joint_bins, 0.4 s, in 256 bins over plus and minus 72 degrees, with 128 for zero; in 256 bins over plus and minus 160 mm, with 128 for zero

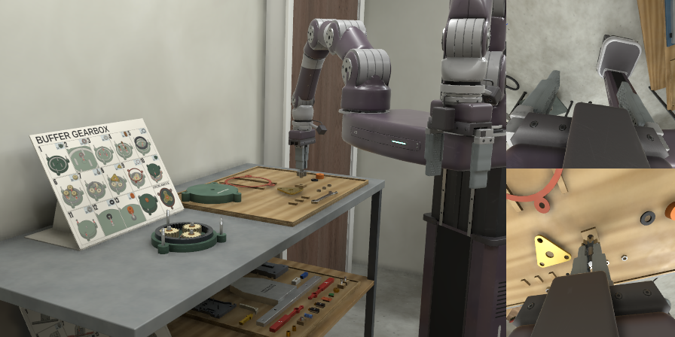R joints 100 59 15 74 0 32 -37, -24 -652 85, 0 1 -100, -89 -46 0, 10. L joints 39 -5 28 128 0 29 -39, 246 340 274, 0 0 -100, 0 -100 0, 94. Torso joints 863. Base. Camera 973 1089 483, -41 -89 -20, -91 42 1

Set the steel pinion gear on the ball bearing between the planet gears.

127 127 129 130 128 127 129 0 128 128 128 128 128 128 128 255 128 128 128 128
